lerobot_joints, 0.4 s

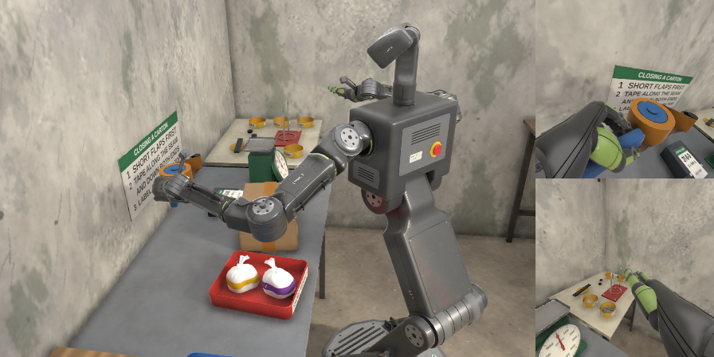R joints 64 53 -58 121 25 -77 102, 570 -201 357, 53 34 -78, 78 -55 29, 29, tips 55 104 74, 26 143 97, 4 154 102, -18 145 97, -40 123 85. L joints -44 66 50 90 109 -38 22, 434 574 291, 54 -59 -61, -77 -64 -6, 16, tips 21 -20 125, 24 -52 124, 5 -49 121, -11 -41 107, -23 -27 92. Torso joints 471. Base. Camera -831 1003 959, 76 -47 -45, -55 -84 -5
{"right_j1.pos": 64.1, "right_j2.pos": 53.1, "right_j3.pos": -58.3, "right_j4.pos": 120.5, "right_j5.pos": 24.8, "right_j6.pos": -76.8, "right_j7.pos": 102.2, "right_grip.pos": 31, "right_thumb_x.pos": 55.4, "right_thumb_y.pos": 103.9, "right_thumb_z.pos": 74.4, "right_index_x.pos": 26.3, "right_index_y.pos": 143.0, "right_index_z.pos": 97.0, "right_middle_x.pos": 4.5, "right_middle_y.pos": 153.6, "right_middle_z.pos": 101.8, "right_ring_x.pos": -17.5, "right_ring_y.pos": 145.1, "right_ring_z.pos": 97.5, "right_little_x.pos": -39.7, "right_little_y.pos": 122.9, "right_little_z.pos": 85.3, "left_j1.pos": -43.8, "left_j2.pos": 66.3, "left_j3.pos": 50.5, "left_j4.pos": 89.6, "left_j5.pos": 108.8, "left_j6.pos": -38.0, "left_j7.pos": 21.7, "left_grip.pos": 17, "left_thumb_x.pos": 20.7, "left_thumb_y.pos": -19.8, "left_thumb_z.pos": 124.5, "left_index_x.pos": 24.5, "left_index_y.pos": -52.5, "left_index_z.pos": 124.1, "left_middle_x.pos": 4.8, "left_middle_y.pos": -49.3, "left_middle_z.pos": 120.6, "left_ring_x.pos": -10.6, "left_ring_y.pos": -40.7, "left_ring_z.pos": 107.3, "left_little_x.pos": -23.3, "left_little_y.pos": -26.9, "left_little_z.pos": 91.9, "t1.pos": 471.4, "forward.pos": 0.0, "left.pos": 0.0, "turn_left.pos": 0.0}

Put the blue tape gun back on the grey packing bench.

{"right_j1.pos": 64.1, "right_j2.pos": 53.3, "right_j3.pos": -58.2, "right_j4.pos": 120.5, "right_j5.pos": 24.8, "right_j6.pos": -76.7, "right_j7.pos": 102.3, "right_grip.pos": 30, "right_thumb_x.pos": 55.5, "right_thumb_y.pos": 103.9, "right_thumb_z.pos": 74.4, "right_index_x.pos": 26.3, "right_index_y.pos": 143.0, "right_index_z.pos": 97.0, "right_middle_x.pos": 4.8, "right_middle_y.pos": 153.6, "right_middle_z.pos": 102.1, "right_ring_x.pos": -17.3, "right_ring_y.pos": 144.3, "right_ring_z.pos": 98.3, "right_little_x.pos": -39.7, "right_little_y.pos": 122.7, "right_little_z.pos": 85.7, "left_j1.pos": -32.0, "left_j2.pos": 60.8, "left_j3.pos": 34.2, "left_j4.pos": 80.6, "left_j5.pos": 116.5, "left_j6.pos": -35.3, "left_j7.pos": 3.7, "left_grip.pos": 1, "left_thumb_x.pos": 13.4, "left_thumb_y.pos": -60.4, "left_thumb_z.pos": 110.5, "left_index_x.pos": 19.2, "left_index_y.pos": -35.7, "left_index_z.pos": 115.5, "left_middle_x.pos": 4.9, "left_middle_y.pos": -47.7, "left_middle_z.pos": 119.7, "left_ring_x.pos": -7.8, "left_ring_y.pos": -33.2, "left_ring_z.pos": 100.2, "left_little_x.pos": -17.3, "left_little_y.pos": -22.8, "left_little_z.pos": 85.6, "t1.pos": 471.5, "forward.pos": 0.1, "left.pos": 0.1, "turn_left.pos": 0.0}
